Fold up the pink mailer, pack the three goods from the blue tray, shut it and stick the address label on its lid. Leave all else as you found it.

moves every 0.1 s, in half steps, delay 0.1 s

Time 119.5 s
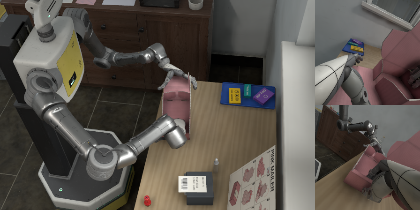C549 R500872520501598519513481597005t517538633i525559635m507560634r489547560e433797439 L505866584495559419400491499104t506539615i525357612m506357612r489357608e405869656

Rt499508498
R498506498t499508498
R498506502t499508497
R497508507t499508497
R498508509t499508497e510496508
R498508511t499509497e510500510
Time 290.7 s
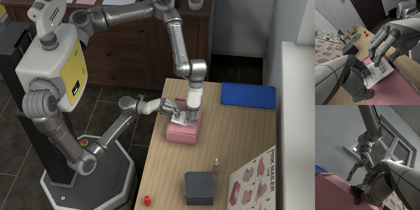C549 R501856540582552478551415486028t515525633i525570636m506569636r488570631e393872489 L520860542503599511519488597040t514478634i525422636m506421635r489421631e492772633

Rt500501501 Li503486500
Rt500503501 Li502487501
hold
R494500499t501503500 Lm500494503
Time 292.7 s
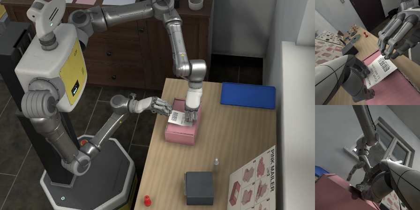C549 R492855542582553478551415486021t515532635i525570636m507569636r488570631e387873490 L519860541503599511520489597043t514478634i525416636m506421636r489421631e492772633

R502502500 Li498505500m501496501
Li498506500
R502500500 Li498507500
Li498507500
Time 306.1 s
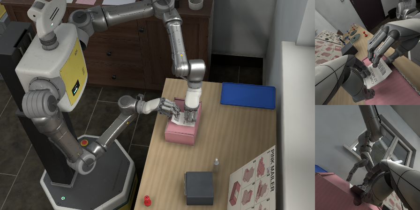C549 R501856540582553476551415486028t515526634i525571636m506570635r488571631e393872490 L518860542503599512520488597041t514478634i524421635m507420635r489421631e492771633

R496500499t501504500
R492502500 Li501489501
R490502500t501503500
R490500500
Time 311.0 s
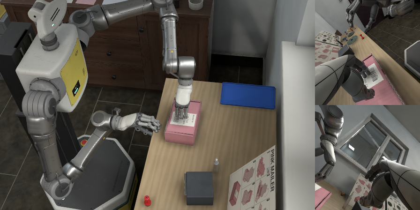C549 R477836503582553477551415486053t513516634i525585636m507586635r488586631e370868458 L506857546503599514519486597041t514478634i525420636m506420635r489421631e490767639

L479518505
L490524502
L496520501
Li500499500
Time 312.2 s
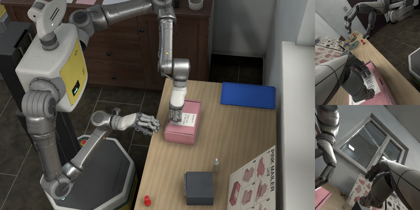C549 R477836503582553477551415486053t513516634i525585636m507586635r488586631e370868459 L501859541500600502520497598041t514478634i525421635m506420635r489421631e490770641

L498520498
Le501506496
L501504504
L503486503
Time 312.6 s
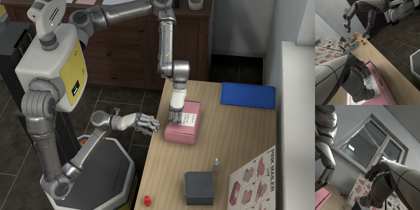C549 R477836503582553477551415486053t513516634i525585636m507586635r488586631e370868459 L501861540501600501520499598040t514478634i525422635m506422634r489421631e490773641

L514476499
L535478492
L544492488
L535506490
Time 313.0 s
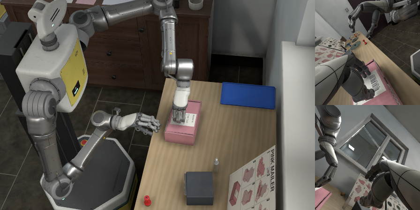C549 R477836503582553477551415486053t513516634i525585636m507586635r488586631e371868459 L507858539500600501520499598041t514478634i525421635m506420635r489421631e491772639

L519516494
L508520498e505512487
L500518500
L498512502
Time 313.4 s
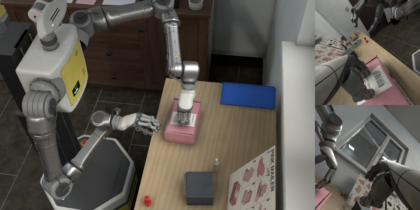C549 R477836503582553477551415486053t513516634i525585636m507586635r488586631e370868459 L510861538500600501520499598040t514478634i525421635m507422634r489421631e491773637

L501504504m500499501
L503486503
L514476499
L533478493
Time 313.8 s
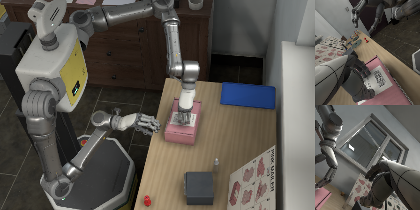C549 R477836503582553477551415486053t513516634i525585636m507586635r488586631e370868459 L511859538500600501520499598041t514478634i525421635m507421635r489421631e491773637

L543492488
L533508491
L518516496
L506520499
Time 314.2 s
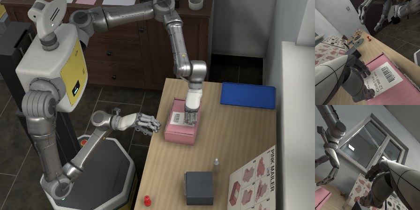C549 R477836503582553477551415486053t513516634i525585636m507586635r488586631e370868459 L518860536500600502520498598041t514478634i525421635m507420635r489421631e492776633

L500516500
L498512502
hold
hold
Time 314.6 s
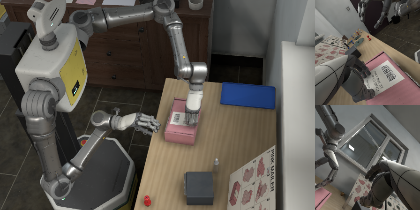C549 R477836503582553477551415486053t513516634i525585636m507586635r488586631e370868459 L519861536500600501520499598040t514478634i525422635m507422634r489421631e492777633

R500500500
Li499499501m500498502
hold
L499498504t500499501e502488498
L499470506i500498501m500497502
L496442519504500499500i500499500
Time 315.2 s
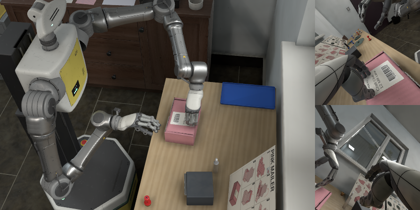C549 R477836503582553477551415486053t513516634i525585636m507586635r488586631e371868459 L519859536500600501520499598041t514478635i524420636m507420636r489421631e492775633

L490426545506500499500t500500499m500500499
L485428571508500498500t500500499i500501499m500501499
L483436588508500498500e472446566
L484442594508500498500
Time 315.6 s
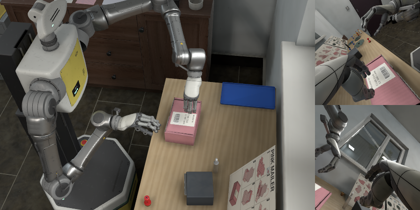C549 R477836503582553477551415486053t513516634i525585636m507586635r488586631e370868459 L517846547502600505520495598041t514477634i525421635m507420636r489421631e489767641

L484444596510500500500
L483444596510500500500
L483444598510500500500
L485454581508500500500e460466550
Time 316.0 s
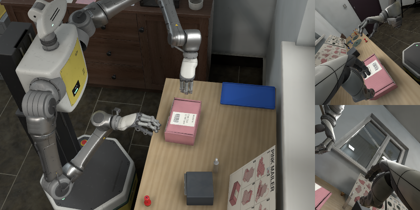C549 R477836503582553477551415486053t513516634i525585636m507586635r488586631e370868458 L514833570503599511519488597040t514477634i525421635m507420636r489421631e478755661

L493474543e482482520
hold
L500498498
hold
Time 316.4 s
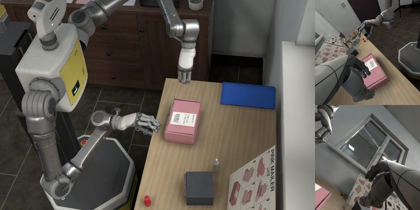C549 R477836503582553477551415486053t513516634i525585636m507586635r488586631e370868459 L513830575503599513520487597040t514477634i525421635m507420636r489421631e476753664

hold
hold
hold
hold
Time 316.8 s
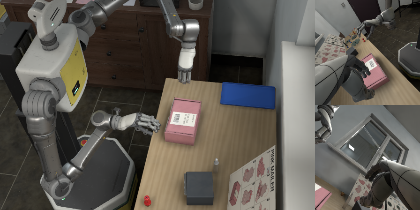C549 R477836503582553477551415486053t513516634i525585636m507586635r488586631e370868459 L513830575503599513520486597040t514477634i525421635m507420636r489421631e475753664

hold
hold
hold
hold
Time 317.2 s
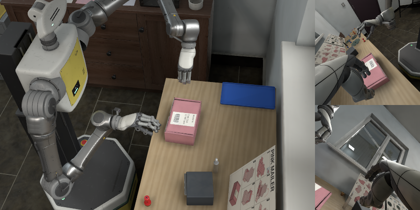C549 R477836503582553477551415486053t513516634i525585636m507586635r488586631e370868459 L513830575503599513520486597040t514477634i525421635m507420636r489421631e475753664

hold
hold
hold
hold
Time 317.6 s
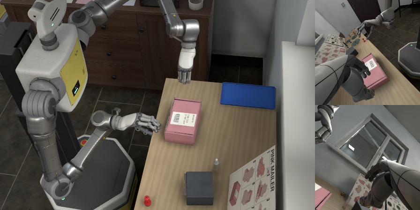C549 R477836503582553477551415486053t513516634i525585636m507586635r488586631e370868459 L513830575503599513520486597040t514477634i525421635m507420636r489421631e475753664

done
